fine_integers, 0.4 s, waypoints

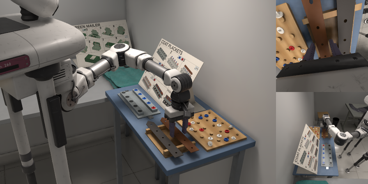R 571 -310 37, 0 -1 -100, -93 36 0, 48. Camera -254 -898 741, 63 63 -46, 70 -71 -1
57095,-31001,3684,17754,-25831,36,4776

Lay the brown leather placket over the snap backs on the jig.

57095,-31001,3284,17745,-25835,38,3376
